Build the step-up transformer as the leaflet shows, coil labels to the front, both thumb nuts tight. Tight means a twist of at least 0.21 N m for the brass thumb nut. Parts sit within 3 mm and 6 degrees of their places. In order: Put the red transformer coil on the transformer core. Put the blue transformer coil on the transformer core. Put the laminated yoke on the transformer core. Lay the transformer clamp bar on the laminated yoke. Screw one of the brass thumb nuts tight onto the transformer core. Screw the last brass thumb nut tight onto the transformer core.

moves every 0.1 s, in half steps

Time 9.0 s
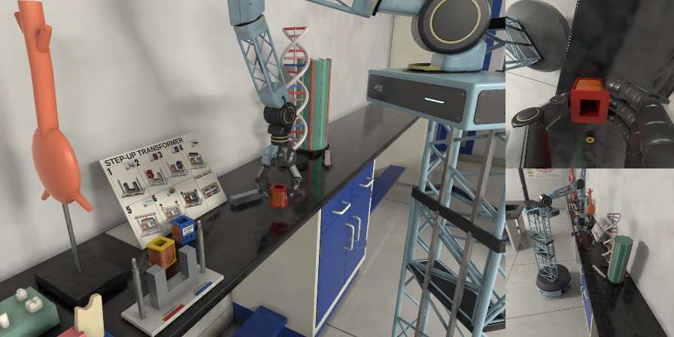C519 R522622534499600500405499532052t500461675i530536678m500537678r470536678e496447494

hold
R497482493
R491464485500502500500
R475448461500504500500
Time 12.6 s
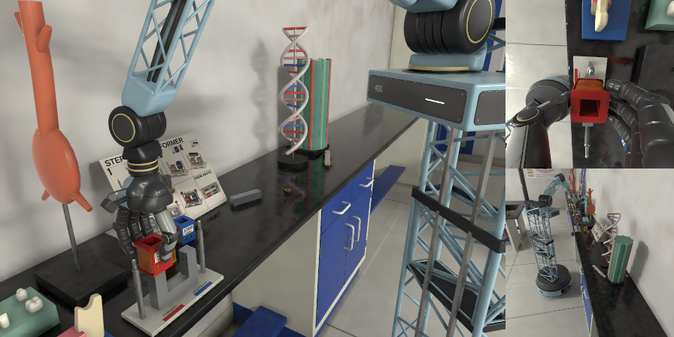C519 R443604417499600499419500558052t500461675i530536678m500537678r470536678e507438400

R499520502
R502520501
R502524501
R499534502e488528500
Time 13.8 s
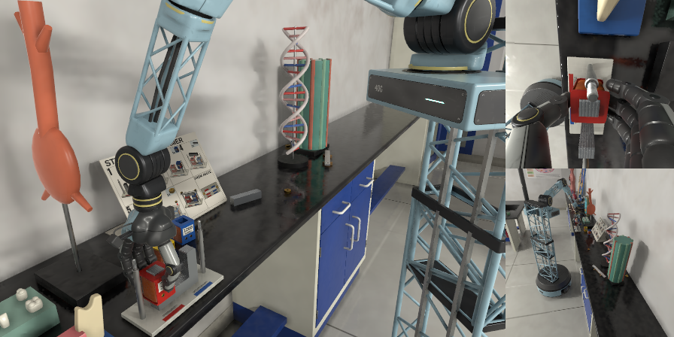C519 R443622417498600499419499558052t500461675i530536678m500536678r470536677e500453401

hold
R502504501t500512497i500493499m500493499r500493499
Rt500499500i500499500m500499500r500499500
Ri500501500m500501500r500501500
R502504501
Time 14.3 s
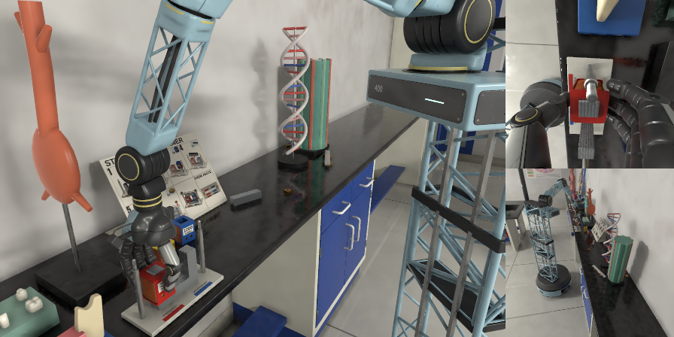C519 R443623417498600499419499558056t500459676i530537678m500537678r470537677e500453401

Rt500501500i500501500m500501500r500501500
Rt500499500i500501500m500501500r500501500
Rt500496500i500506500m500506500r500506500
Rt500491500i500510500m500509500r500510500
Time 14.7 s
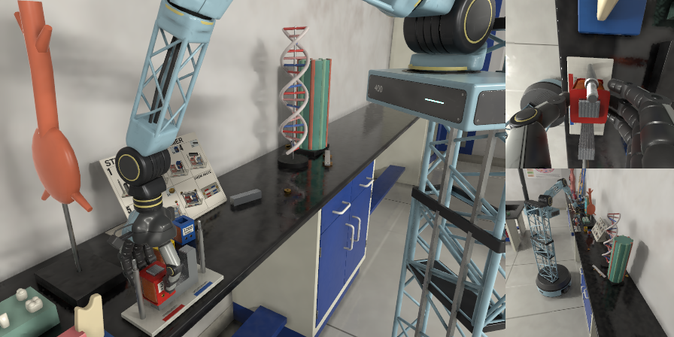C519 R443623418499600499419500558061t500457676i530541678m500541678r470540678e500454402

Rt500488500i500512500m500511500r500512500
Rt500491500i500508500
Rt500495500
Rt500499500
hold
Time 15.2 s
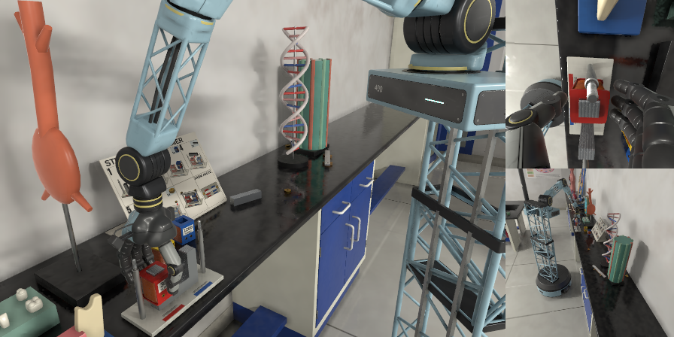C519 R443623417499600499419500558079t500447676i530550678m500550678r470550677e500454402

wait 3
R500490500
R500476500
R500458500
R502446501
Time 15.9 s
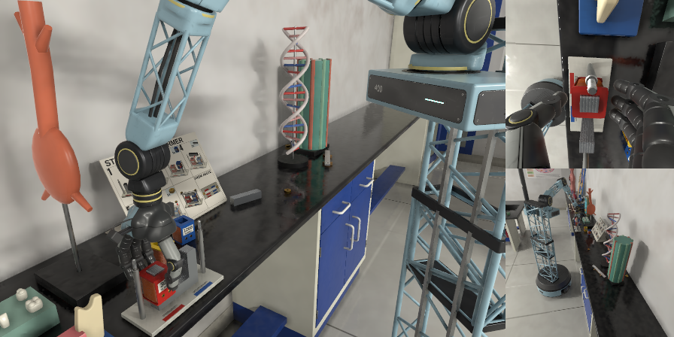C519 R443619417498600499419499558079t500447676i530550678m500550678r470550677e501450402

R501442506
R500442514
R499450535
R499462566501502498500e498472529
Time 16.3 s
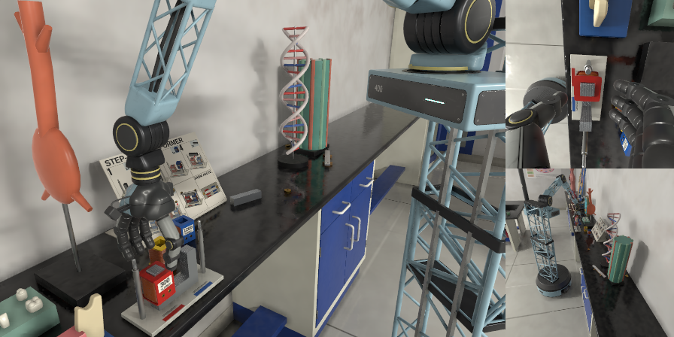C519 R443607420498600499419499558079t500447676i530550678m500550678r470550677e504441403

R500480599501504498500e484484552
R499496619501506498500e473494570
R500508629501506498500e467500583
R499512631500506500500e468506586
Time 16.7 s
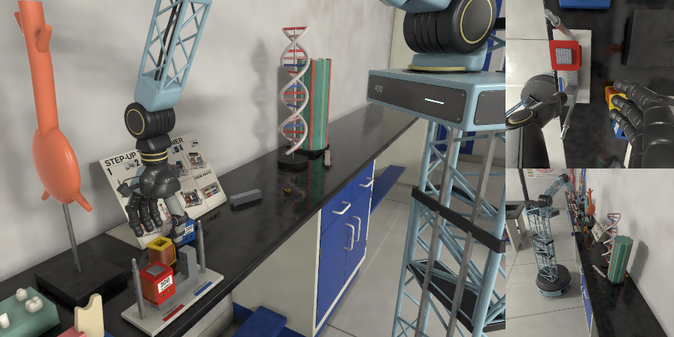C519 R443605443499600499421500561079t500447676i530550678m500550678r470550677e500438416

R499514631500506500500
R501514630501506498500
R499514631501506498500
R500514629500506500500
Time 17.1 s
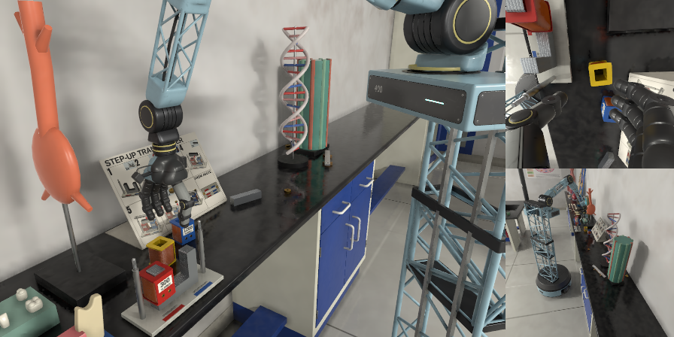C519 R443608469500600500423500564079t500447676i530550678m500550678r470550677e494441434

R500510625500506500500e481518580
R501508616502506501500
R500508594503506499500
R498504567
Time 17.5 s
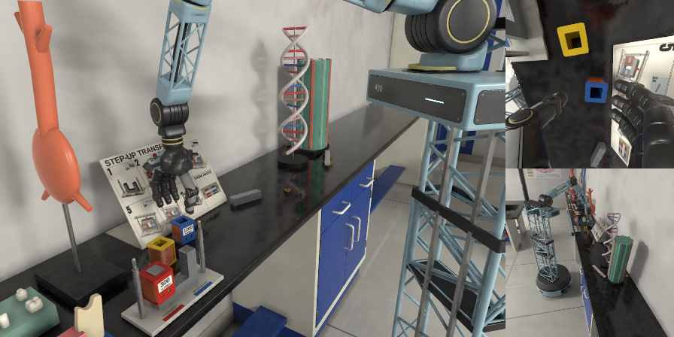C519 R443610492500600500426500567079t500447676i530550678m500550678r470550677e490445449

R499502539500502500500
hold
R501500503
hold
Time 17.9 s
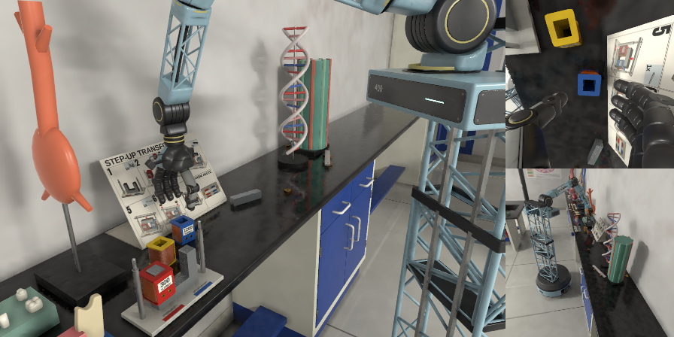C519 R442611497500600500427500568079t500447676i530550678m500550678r470550677e490446453

hold
R500516500t500498500i500502500m500503500r500502500
R501536498
R502562497
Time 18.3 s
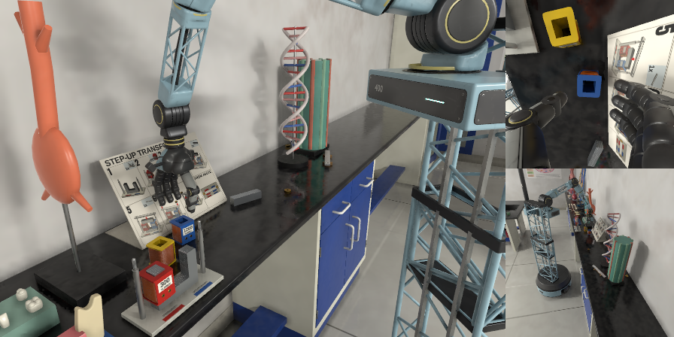C519 R442614497500600500427500568082t500447676i530551678m500552678r470552677e489448453

R499572497
R501572498
R499560497
R500548500
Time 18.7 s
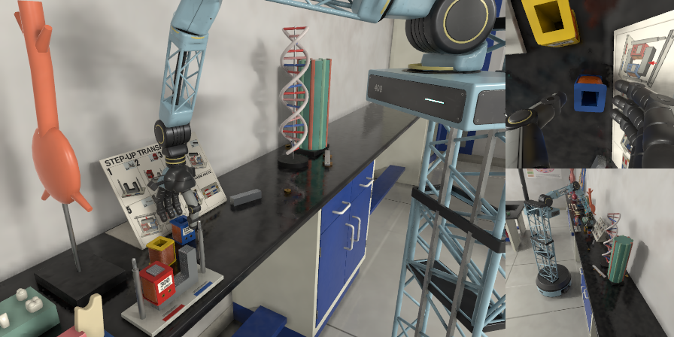C519 R442628497501600500426501568084t500446676i530552678m500552678r470552677e486459456

R500538500e493532503
R500522500
hold
hold
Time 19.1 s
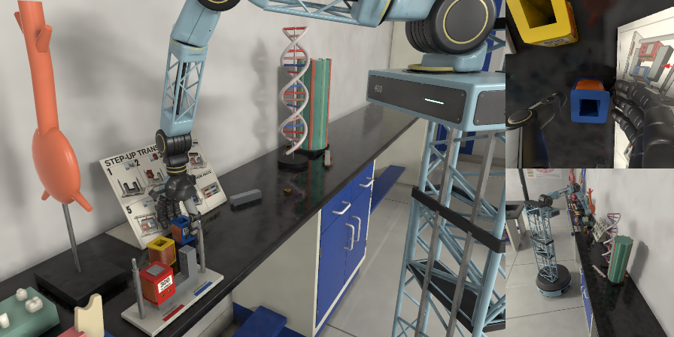C519 R442633497500600500426500568084t500446676i530552678m500552678r470552677e485464456

hold
Rt500502500i500498500m500498500r500498500
Rt500506500i500495500m500495500r500494500
Rt500509500i500491500m500491500r500491500
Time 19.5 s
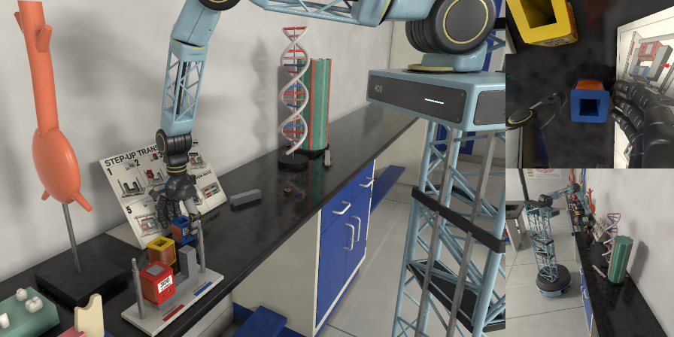C519 R442633497500600500427500568080t500447676i530550678m500551678r470550677e485464457

Rt500511500i500489500m500489500r500489500
Rt500512500i500488500m500488500r500489500
Rt500512500i500488500m500488500r500488500
Rt500502500i500499500m500499500r500499500
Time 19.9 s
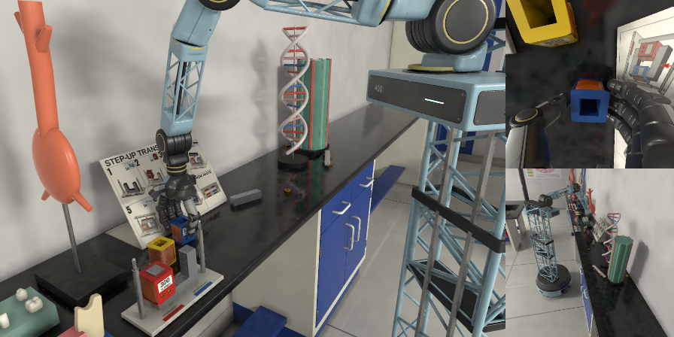C519 R442633497500600500427500568056t500459676i530538678m500538678r470538678e485464457

Rt500509498i500496499m500497499r500496499
Rt500519495i500492498m500492498r500492498
Rt500524493i500487497m500488498r500488498
R500498500
R500488500t500524494i500486498m500487498r500486498
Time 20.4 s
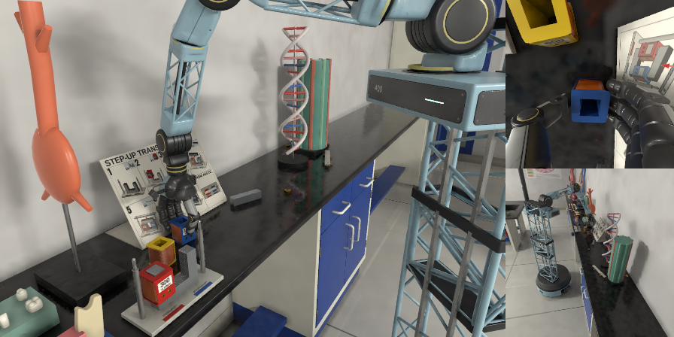C519 R442633497500600500427500568053t500462675i530537678m500537678r470537677e485464456

R500476500
R500460500i500486497
R502452501m500487497
R502454501
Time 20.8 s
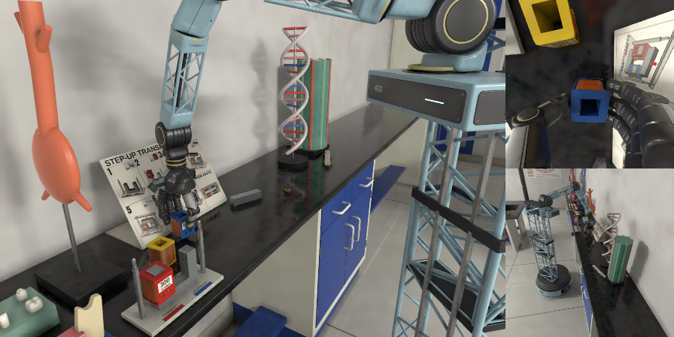C519 R442627497500600500427500568052t500462675i530537678m500537678r470537678e486458456

R499462502
R500478500
hold
hold
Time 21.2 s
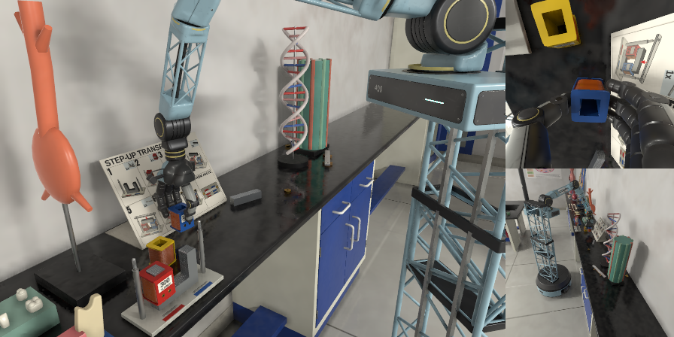C519 R442622497500600500427500568052t500461676i530537678m500537678r470537678e487454455

hold
R500482493
R501464479500498500500
R501448449500496500500
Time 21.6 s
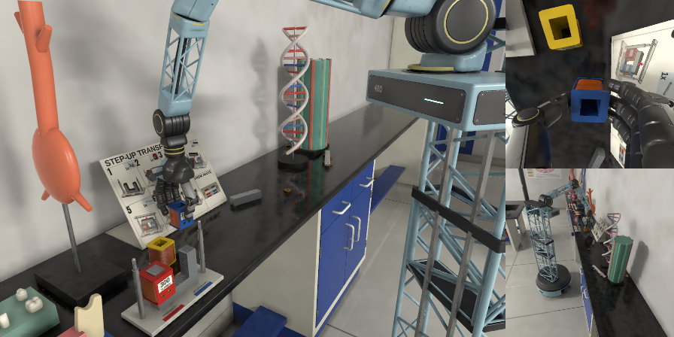C519 R442618494500600500426500567052t500461676i530537678m500537678r470537678e488452453

R504444418500496500500
R508446389500494500500e526450410
R510448374501494498500e530452399
R516452369501492498500e535454399
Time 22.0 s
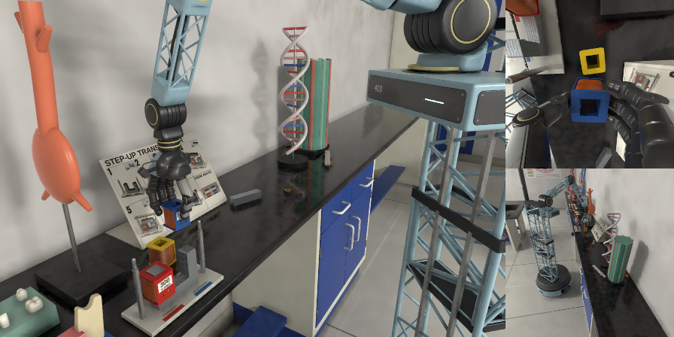C519 R444607472500600500423500564052t500461676i530537678m500537678r470537678e493441438

R521454372501492498500e539454407
R531458375500492500500e543456412
R537460380500492500500
R548472396
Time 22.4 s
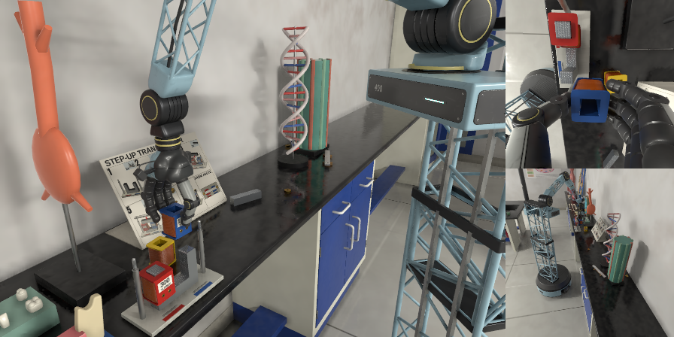C519 R451599447499600501420499560052t500461676i530537678m500537678r470537678e502431420

R549486417499494497500
R538506451
R522520476
R511518493
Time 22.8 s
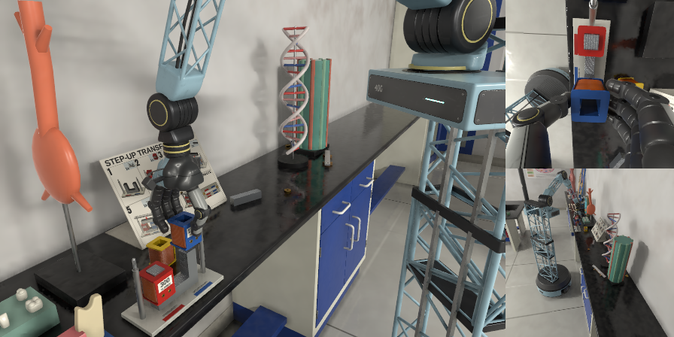C519 R458601438500600501419500558052t500461676i530537678m500537678r470537678e506429413

R503506499
hold
hold
R500508500
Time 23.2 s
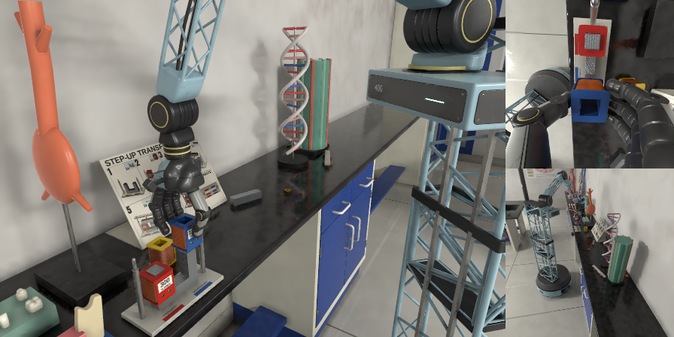C519 R458601438500600500419500558052t500461676i530537678m500537678r470537678e505429413

R500516500499500502500
R502522501
R502518501
R501520503
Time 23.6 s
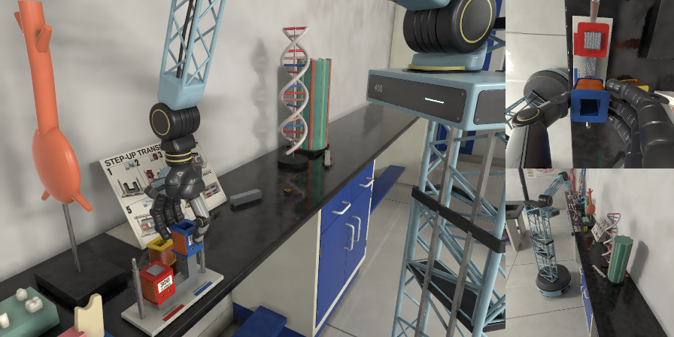C519 R458606438500600500419500558052t500461676i530537678m500537678r470537678e503432415

R500524500
R500536500
R500546500
R500550500
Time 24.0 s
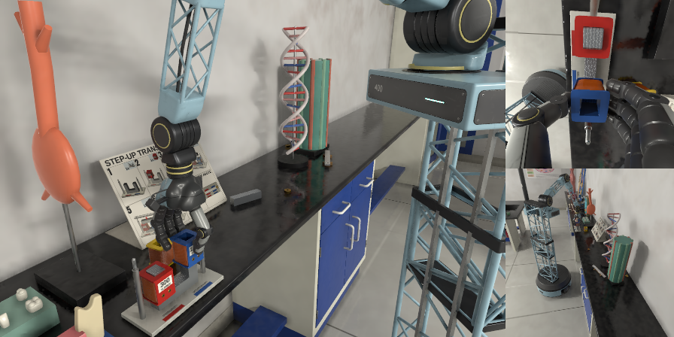C519 R458614438500600500419500558052t500461676i530537678m500537678r470537678e500437417

R500550500
R502542501e483538504
R500532500e488528504
R502516501e493516503
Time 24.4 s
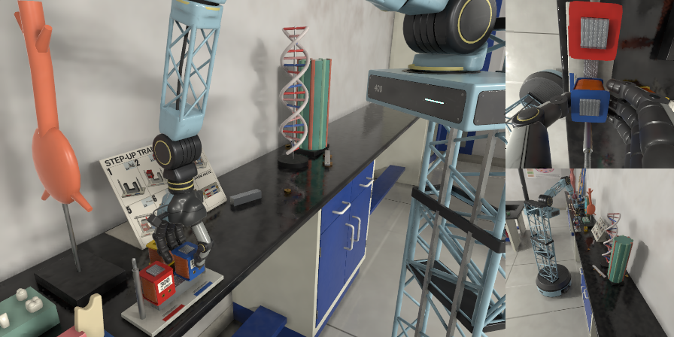C519 R458622437500600500419500558052t500461676i530536678m500537678r470537678e496445418

Re497504505
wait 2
R502502501t500512498i500493499m500494499r500493499
Rt500499500i500499500m500499500r500499500
Ri500501500m500501500r500501500
hold
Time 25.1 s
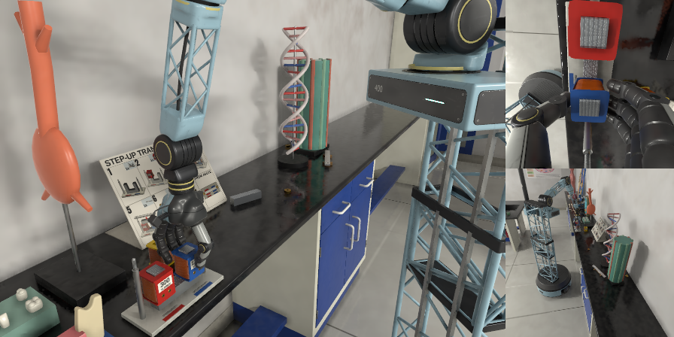C519 R458622438500600500419500558056t500459676i530538678m500538678r470538678e496445418

Rt500500499i500501500m500501500r500501500
Rt500499500i500501500m500501500r500501500
R500500500t500496500i500505500m500505500r500505500
Rt500491500i500510500m500509500r500509500
Rt500488500i500511500m500511500r500511500
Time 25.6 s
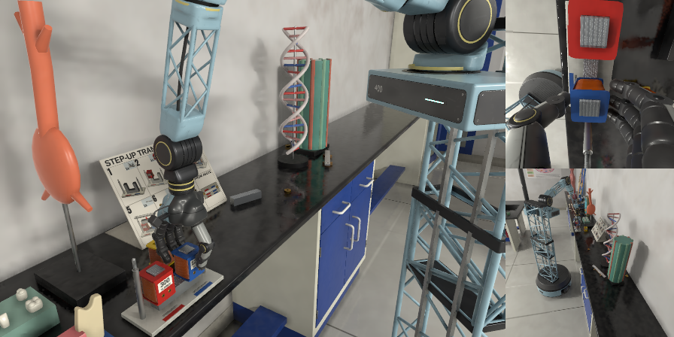C519 R458622438500600500419500558067t500454676i530545678m500544678r470544678e496445418

Rt500491500
Rt500495500
hold
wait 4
R500492500
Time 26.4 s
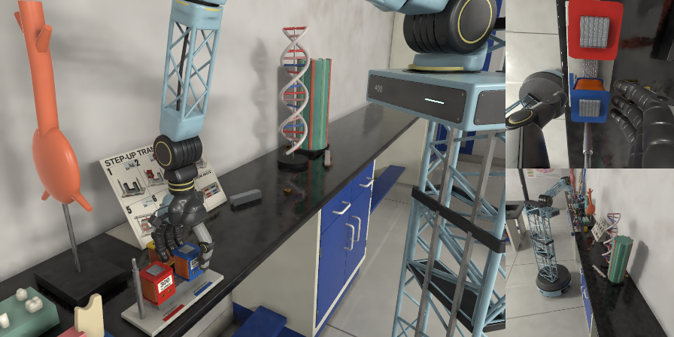C519 R458622438500600500419500558080t500447676i530550678m500550678r470550678e496445418

R500476500
R500458500
R502444501
R501442506
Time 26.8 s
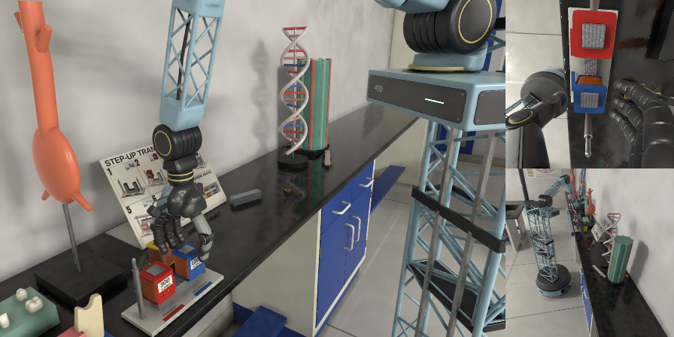C519 R458615438499600500419500558080t500447676i530550678m500550678r470550678e499439417

R504448512
R508458536500504500500
R518470570501506498500
R526482601501508498500
